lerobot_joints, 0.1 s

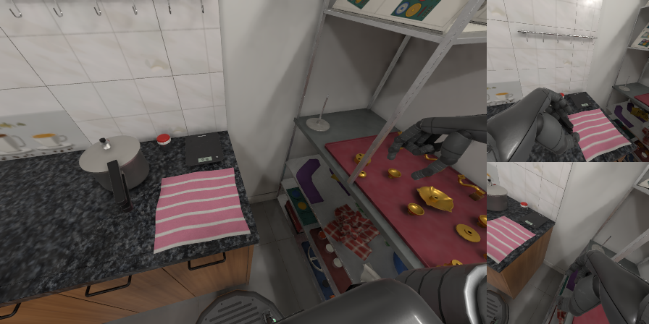R joints 101 124 -67 127 113 -79 13, 219 -432 292, 0 26 -97, 100 0 0, 27, tips 15 18 125, 15 76 126, 7 44 74, -10 40 66, -22 39 59. L joints 80 113 -57 125 140 -51 13, 301 318 365, 8 -70 -71, -98 10 -20, 40, tips 15 -20 124, 21 -74 125, 4 -74 125, -12 -75 122, -27 -77 109. Torso joints 322. Base. Head -18 45. Camera 75 -25 565, 66 -22 -72, -31 -95 1
{"right_j1.pos": 101.1, "right_j2.pos": 123.6, "right_j3.pos": -67.4, "right_j4.pos": 127.2, "right_j5.pos": 113.4, "right_j6.pos": -79.0, "right_j7.pos": 12.8, "right_grip.pos": 28, "right_thumb_x.pos": 14.9, "right_thumb_y.pos": 17.6, "right_thumb_z.pos": 124.6, "right_index_x.pos": 15.0, "right_index_y.pos": 75.5, "right_index_z.pos": 125.9, "right_middle_x.pos": 6.7, "right_middle_y.pos": 43.8, "right_middle_z.pos": 73.8, "right_ring_x.pos": -10.1, "right_ring_y.pos": 40.0, "right_ring_z.pos": 65.9, "right_little_x.pos": -21.8, "right_little_y.pos": 38.8, "right_little_z.pos": 59.5, "left_j1.pos": 80.5, "left_j2.pos": 113.3, "left_j3.pos": -57.3, "left_j4.pos": 124.6, "left_j5.pos": 140.2, "left_j6.pos": -51.1, "left_j7.pos": 12.8, "left_grip.pos": 41, "left_thumb_x.pos": 15.2, "left_thumb_y.pos": -19.7, "left_thumb_z.pos": 124.0, "left_index_x.pos": 21.0, "left_index_y.pos": -74.3, "left_index_z.pos": 125.1, "left_middle_x.pos": 4.1, "left_middle_y.pos": -74.2, "left_middle_z.pos": 125.0, "left_ring_x.pos": -12.4, "left_ring_y.pos": -74.9, "left_ring_z.pos": 121.6, "left_little_x.pos": -27.5, "left_little_y.pos": -76.7, "left_little_z.pos": 108.9, "t1.pos": 322.1, "forward.pos": 0.0, "left.pos": 0.0, "turn_left.pos": 0.0, "pan.pos": -17.9, "tilt.pos": 44.9}

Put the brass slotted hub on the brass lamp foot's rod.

{"right_j1.pos": 101.0, "right_j2.pos": 123.9, "right_j3.pos": -67.7, "right_j4.pos": 126.2, "right_j5.pos": 113.2, "right_j6.pos": -79.0, "right_j7.pos": 11.9, "right_grip.pos": 30, "right_thumb_x.pos": 14.9, "right_thumb_y.pos": 15.6, "right_thumb_z.pos": 124.6, "right_index_x.pos": 15.0, "right_index_y.pos": 78.5, "right_index_z.pos": 125.9, "right_middle_x.pos": 6.6, "right_middle_y.pos": 43.6, "right_middle_z.pos": 73.4, "right_ring_x.pos": -10.2, "right_ring_y.pos": 40.0, "right_ring_z.pos": 65.1, "right_little_x.pos": -21.5, "right_little_y.pos": 38.8, "right_little_z.pos": 59.5, "left_j1.pos": 80.5, "left_j2.pos": 113.3, "left_j3.pos": -57.3, "left_j4.pos": 124.6, "left_j5.pos": 140.2, "left_j6.pos": -51.1, "left_j7.pos": 12.8, "left_grip.pos": 41, "left_thumb_x.pos": 15.3, "left_thumb_y.pos": -19.5, "left_thumb_z.pos": 124.1, "left_index_x.pos": 21.0, "left_index_y.pos": -74.4, "left_index_z.pos": 125.1, "left_middle_x.pos": 4.1, "left_middle_y.pos": -74.3, "left_middle_z.pos": 125.1, "left_ring_x.pos": -12.4, "left_ring_y.pos": -74.6, "left_ring_z.pos": 121.6, "left_little_x.pos": -27.4, "left_little_y.pos": -77.3, "left_little_z.pos": 108.9, "t1.pos": 322.1, "forward.pos": 0.2, "left.pos": -0.1, "turn_left.pos": 0.0, "pan.pos": -17.9, "tilt.pos": 44.9}
